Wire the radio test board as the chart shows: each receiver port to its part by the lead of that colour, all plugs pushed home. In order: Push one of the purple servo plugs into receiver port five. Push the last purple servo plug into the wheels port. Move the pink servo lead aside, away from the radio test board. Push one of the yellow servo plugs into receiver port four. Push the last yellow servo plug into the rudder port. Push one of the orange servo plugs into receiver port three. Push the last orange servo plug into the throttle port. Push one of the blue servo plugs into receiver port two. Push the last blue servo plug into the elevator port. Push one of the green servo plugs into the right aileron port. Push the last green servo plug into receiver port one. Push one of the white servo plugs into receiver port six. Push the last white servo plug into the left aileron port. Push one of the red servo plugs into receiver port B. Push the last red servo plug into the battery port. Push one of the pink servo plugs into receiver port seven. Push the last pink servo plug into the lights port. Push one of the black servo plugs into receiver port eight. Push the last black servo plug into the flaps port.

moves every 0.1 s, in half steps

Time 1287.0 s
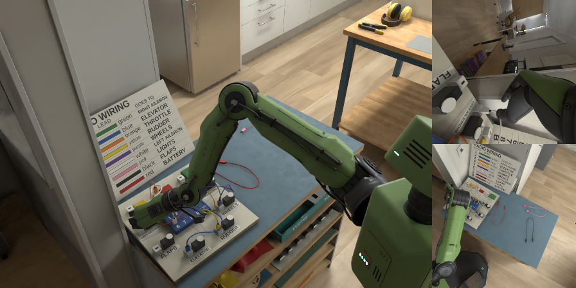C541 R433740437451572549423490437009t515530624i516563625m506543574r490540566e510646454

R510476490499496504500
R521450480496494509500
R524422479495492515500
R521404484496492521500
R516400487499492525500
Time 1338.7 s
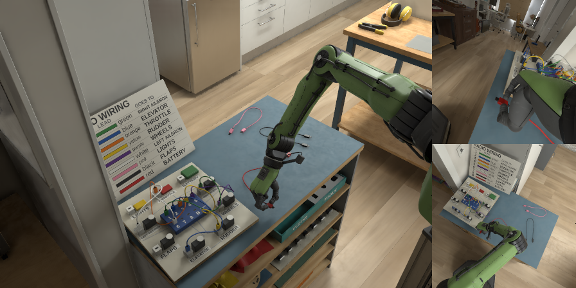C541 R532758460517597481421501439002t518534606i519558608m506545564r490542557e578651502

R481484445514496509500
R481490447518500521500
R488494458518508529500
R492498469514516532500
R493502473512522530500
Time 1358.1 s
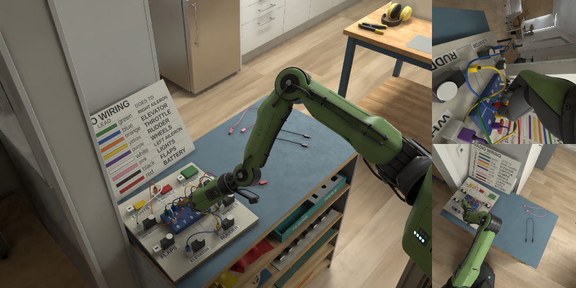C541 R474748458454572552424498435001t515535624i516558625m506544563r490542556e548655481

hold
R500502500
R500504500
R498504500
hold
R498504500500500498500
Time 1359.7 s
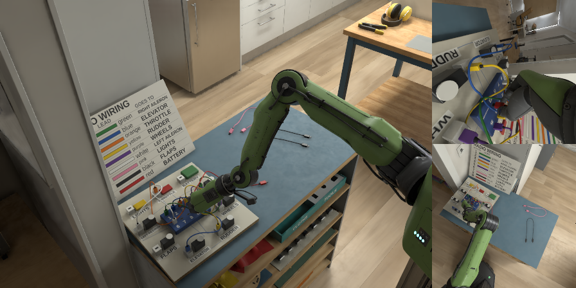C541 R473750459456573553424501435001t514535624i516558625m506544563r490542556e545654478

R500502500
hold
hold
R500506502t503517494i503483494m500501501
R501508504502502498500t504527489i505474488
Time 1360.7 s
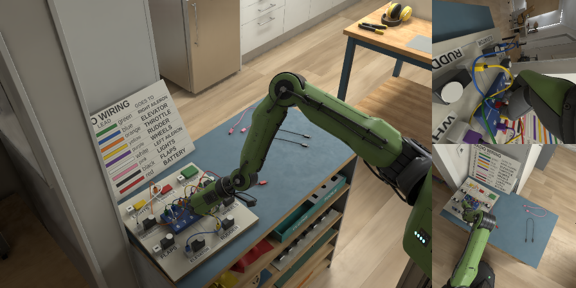C541 R473752459458573554423503436000t513538623i516559625m506545563r490543556e543654475

R505516505499502496500
R503516506
hold
hold
R496504503500500500500
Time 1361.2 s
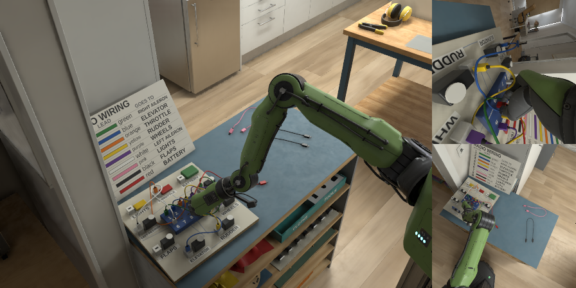C541 R474752459458573554423503437000t511538623i516559625m506545563r490543556e543654474

hold
hold
hold
hold
R498502500500500500500
hold
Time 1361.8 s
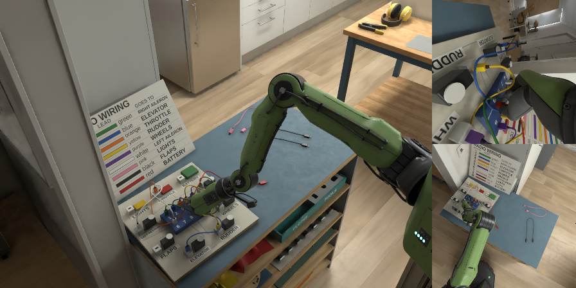C541 R474752459458573554423502437000t512538623i516559625m506545563r490543556e543654475

hold
hold
hold
R498500500
hold
hold
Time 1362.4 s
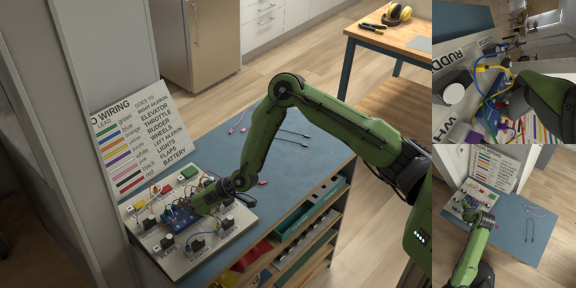C541 R473752459458573554423502437000t512538623i516559625m506545563r490543556e543654475

hold
Rt506527488
Rt505517493i504480492m500500502r500499503
Rt503502499i501495498m500499507r500499505
Rt503493501i499504500m500499506r500497507
Rt502493501i498505500m500500506r500498507
R500502500t502493501i498505500
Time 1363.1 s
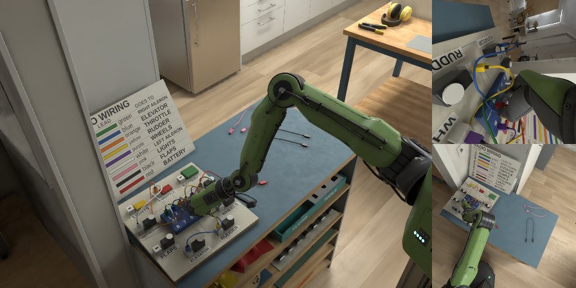C541 R473752459458573554423502437006t515532624i516562625m507544570r490540563e543654475

R502500500t501496501i499503500
R504496501500498500500t500499500i499500500m500500502
R506490501500498502500
R509474494499498506500t500501500
R513458485498496511500m500499501
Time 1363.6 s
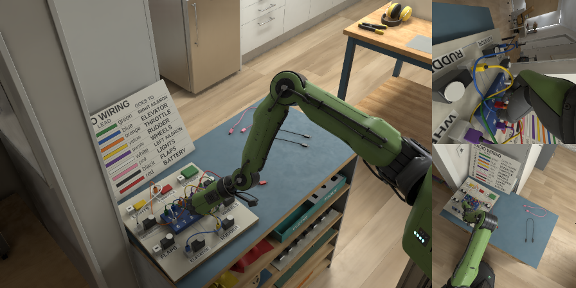C541 R474751459457572554423502436009t515530624i515564625m507544573r490540566e545654478

R518446478499496516500
R518448478501498516500m500499501
R511468486502500510500
hold
hold
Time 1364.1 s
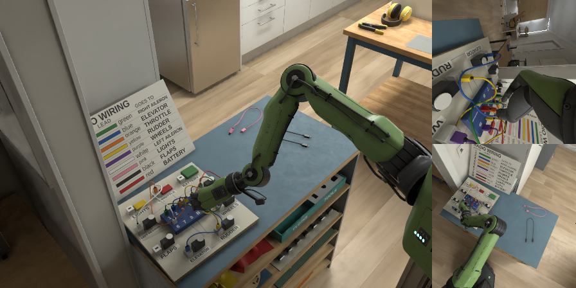C541 R477740454448567553425494435008t515530624i515563625m507543574r490540566e552655485

R500500500
R502492500500500502500
R507468495502500510500
R510450490503500516500
R509450486503500516500
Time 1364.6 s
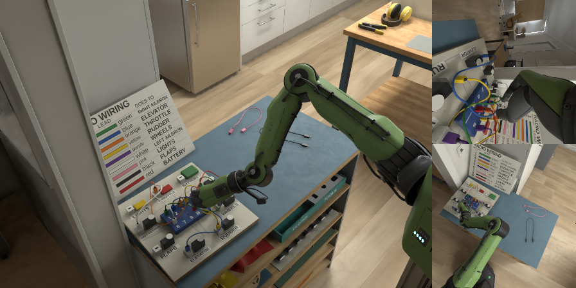C541 R478735453445564554425490435008t515530624i515563625m507543574r490540566e557658490

R508460486502500512500
R504470489502500508500
R503476493502500508500
R503476495503504507500
R503476495503506507500
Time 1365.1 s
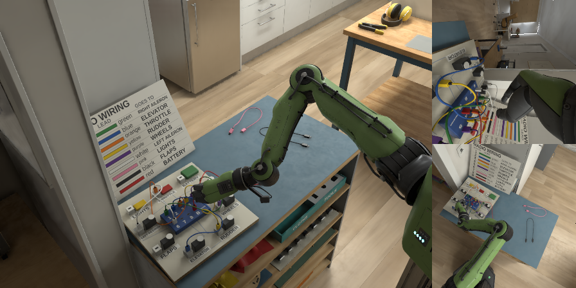C541 R479727451440558556425485435008t515530624i515563625m507543574r490540566e560660492

R503478493501500506500
R504484491497494505500
R503490495
hold
hold
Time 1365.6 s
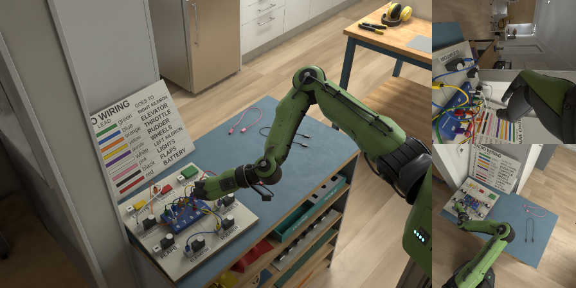C541 R480723450438556554427483434008t515530624i515563625m507543574r490540566e562663495

hold
hold
hold
R502502502
R502502502
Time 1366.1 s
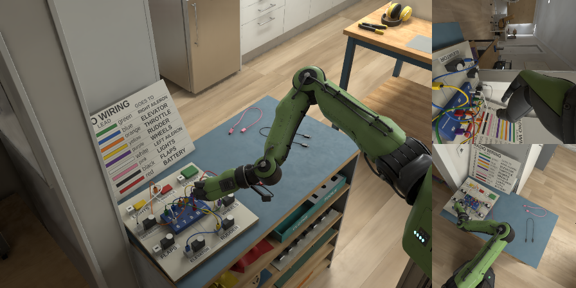C541 R479723450438556554427483434008t515530624i515563625m507543574r490540566e563664495

hold
hold
hold
hold
B494500494
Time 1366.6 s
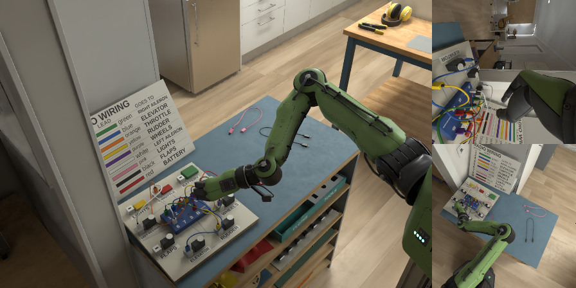C541 R480724450438556554427483434008t515530624i515563625m507543574r490540566e564666496

B480500481
B464501466
R511494506 B456502458
B458502460
B469501472
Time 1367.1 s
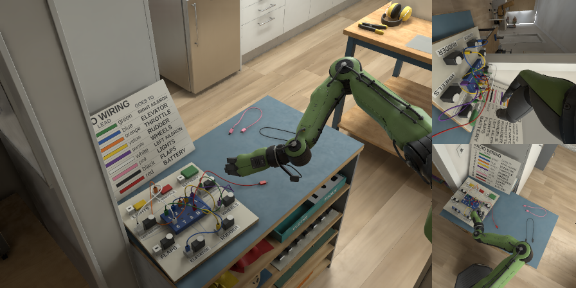C541 R507723476444556561419482444008t515530624i515563625m507543574r490540566e591666509

B485500488
R486504492
hold
hold
R507498503
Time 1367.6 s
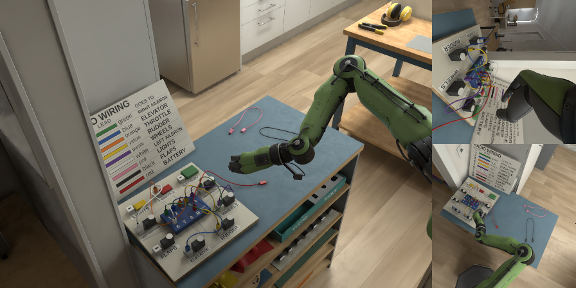C541 R507724477445556562419483444008t515530624i515563625m507543574r490540566e596665511

hold
hold
hold
hold
hold
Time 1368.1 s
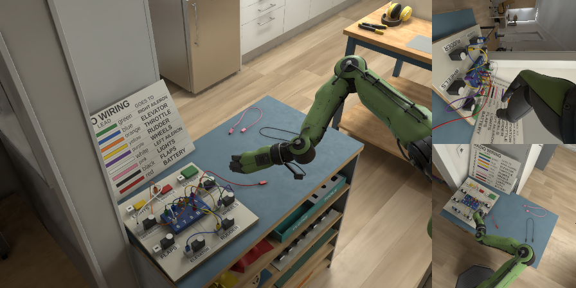C541 R508724477445556562419483444008t515530624i515563625m507543574r490540566e597666511

hold
Rt500499501i500503501
Rt499489502i499514502
Rt499474502i499528502
Rt500465499i499535498
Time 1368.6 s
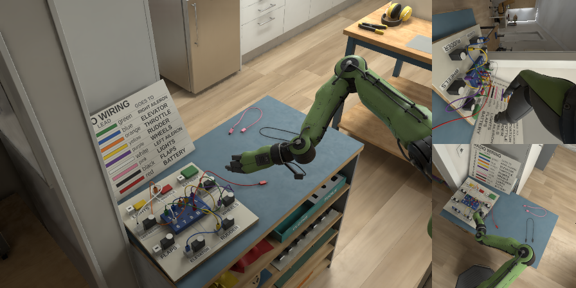C541 R508724477445556562419483444036t514513627i514585628m507543574r490540566e597666511

Rt501469496i501528496
Rt501481496
hold
hold
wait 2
R502502502500502500500t500503501i500499500
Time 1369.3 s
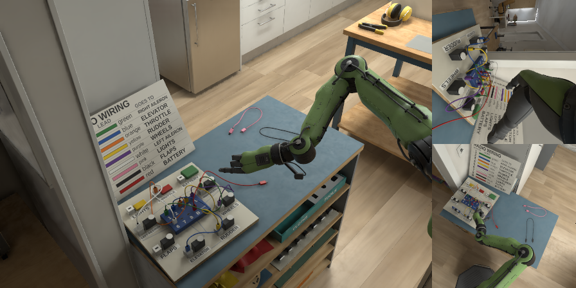C541 R508724477445556562419483444072t515488623i515605624m507543574r490540566e597666511

R519514513504508499500t500514501i500491501
R531528523504514497500t500516500i500488501
R513540514495502495500t500513498i500489500
R481542498485484495500t500509493i500489491
R462538485478474494500t500511487i500488485
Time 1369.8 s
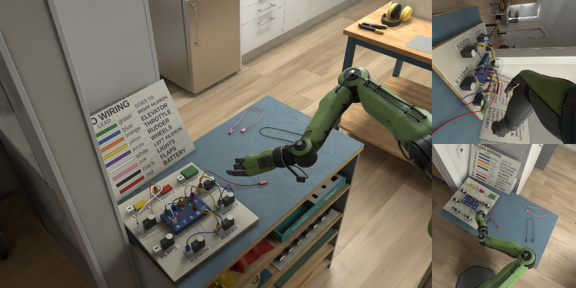C541 R510731479448560560418483445045t515506622i515588624m507543574r490540566e602678514

R460532483476470494500t501510485i501489484
R464526485478470494500t501511489i501490490
R473522489478470494500t501511494i501490496
R478516492478470494500t501509498i501490499
R485514495478470494500t501510499i501490500
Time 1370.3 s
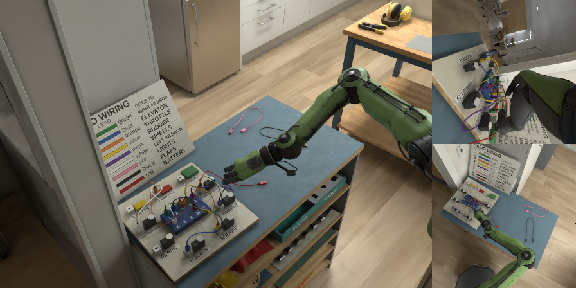C541 R502738475439571536432476431021t517522607i517572608m507543574r490540566e602677514

R489512496480470492500i501495500
R496506499480470492500i500496500
R502502502482470489500t499496500i500497499
R509498504482470489500t499499499i501492497m500500498r500500498
R514496509484470489500t500501500i500499500m499500500r500500501
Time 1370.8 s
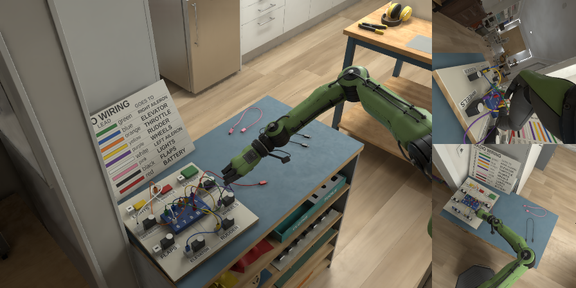C541 R500740474440579506449468420011t517528606i518563607m507543574r490540566e601676513

R519492513485470487500r500500501
R525490515487468486500t501503499i500499500m500500501r500500501
R530486521489468484500t501501500i500502500
R535482524491468483500t500500501i500502501
R540480527494468481500
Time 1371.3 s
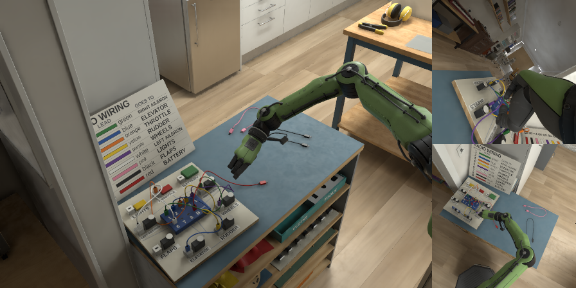C541 R507738477451585481468463413007t518531606i518562607m506543574r490540566e599671512

R540478529500468480500
R541480531506468476500
R536482528510470478500
R527488525516472479500
R520494521521474480500
